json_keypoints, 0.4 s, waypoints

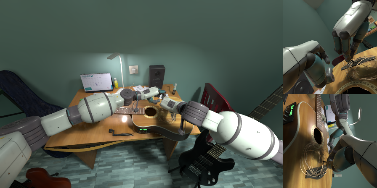R 663 -234 137, 55 -35 -76, 67 73 14, 0, tips 21 48 153, 25 66 155, 9 54 83. L 740 -201 140, 18 -68 -71, -19 68 -71, 5, tips 24 -40 133, 27 -76 135, 8 -54 93. Base. Head -6 40. Camera 226 -8 635, 76 -8 -64, -10 -99 0
{"right": {"points": [597.4, -191.9, 228.3, 656.2, -241.8, 135.7, 669.6, -227.2, 138.6], "thumb": [21.0, 48.2, 153.1], "index": [24.9, 66.1, 155.4], "middle": [8.5, 54.4, 83.0]}, "left": {"points": [718.5, -119.2, 225.0, 737.8, -192.7, 131.3, 742.4, -209.6, 148.8], "thumb": [24.1, -40.1, 133.4], "index": [26.7, -76.3, 135.4], "middle": [8.4, -54.2, 93.2]}, "base": [0.0, 0.0, 0.000], "head": [-0.100, 0.700]}

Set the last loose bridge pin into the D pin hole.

{"right": {"points": [585.9, -183.2, 262.9, 644.4, -233.3, 170.4, 658.3, -218.3, 173.3], "thumb": [21.9, 53.5, 151.6], "index": [25.7, 60.6, 153.7], "middle": [8.5, 54.4, 82.9]}, "left": {"points": [718.4, -119.3, 225.2, 737.7, -193.0, 131.6, 742.2, -209.6, 148.8], "thumb": [24.1, -40.9, 132.8], "index": [26.6, -76.4, 135.5], "middle": [8.2, -54.1, 93.4]}, "base": [-0.1, -0.2, 0.000], "head": [-0.101, 0.700]}
